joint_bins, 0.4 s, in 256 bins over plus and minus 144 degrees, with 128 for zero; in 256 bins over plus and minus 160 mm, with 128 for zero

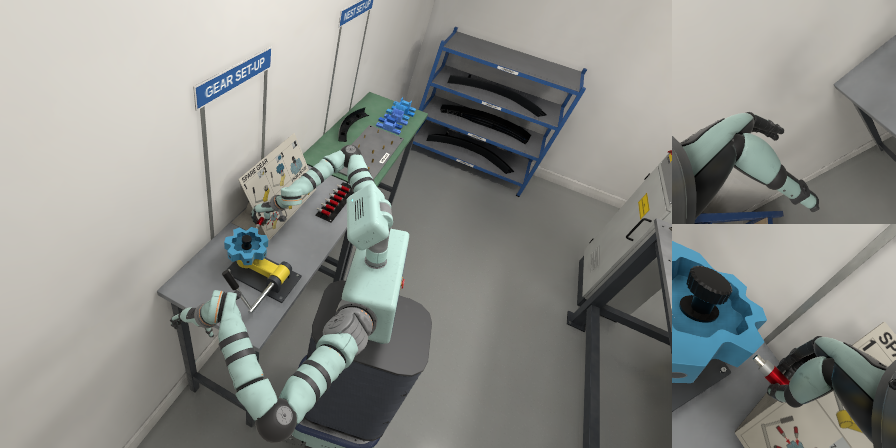R joints 97 82 -92 125 -146 66 -118, 512 -234 129, 9 2 -100, 100 2 9, 13, tips 13 27 104, 18 53 105, 3 53 105. L joints 54 91 -22 119 108 -95 73, 478 333 245, 0 0 -100, -100 0 0, 81, tips 13 10 103, 18 -89 104, 3 -89 105. Torso joints 230. Base. Camera 98 860 1301, 8 -72 -69, -96 -25 15

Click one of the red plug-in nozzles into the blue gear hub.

128 127 128 128 127 129 128 0 128 128 128 128 128 128 128 128 128 128 128 128 128 128 128 128 255 128 128 128 128 128 128 128 128 128 128 128 128 128
